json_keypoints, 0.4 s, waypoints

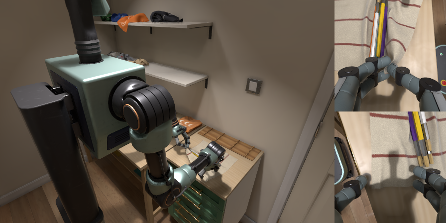R 487 -168 41, 25 25 -94, 95 -23 20, 70, tips 0 -44 145, 12 42 147, -12 43 147. L 539 44 68, 8 -53 -85, -99 1 -10, 0, tips 0 3 143, 12 -7 146, -12 -8 146. Base. Camera -160 -553 816, 60 65 -48, 72 -69 -3
{"right": {"points": [456.7, -197.6, 153.0, 444.2, -157.5, 32.0, 529.7, -178.6, 49.5], "thumb": [0.0, -44.4, 145.2], "index": [11.5, 42.4, 146.9], "middle": [-11.5, 42.6, 147.1]}, "left": {"points": [529.5, 107.3, 169.6, 529.5, 44.1, 67.1, 549.4, 44.0, 69.1], "thumb": [0.0, 3.4, 143.3], "index": [11.5, -7.4, 145.6], "middle": [-11.5, -7.6, 145.7]}, "base": [0.0, 0.0, 0.000]}

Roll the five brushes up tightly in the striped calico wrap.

{"right": {"points": [473.9, -179.3, 150.5, 447.9, -157.7, 28.6, 525.5, -176.7, 35.0], "thumb": [0.0, -39.6, 146.2], "index": [11.5, 36.7, 146.9], "middle": [-11.5, 37.5, 147.1]}, "left": {"points": [529.4, 107.4, 169.6, 529.4, 44.0, 67.2, 549.3, 43.9, 69.2], "thumb": [0.0, -3.6, 140.1], "index": [11.5, -0.8, 142.4], "middle": [-11.5, -1.1, 143.3]}, "base": [-0.1, 0.2, 0.000]}
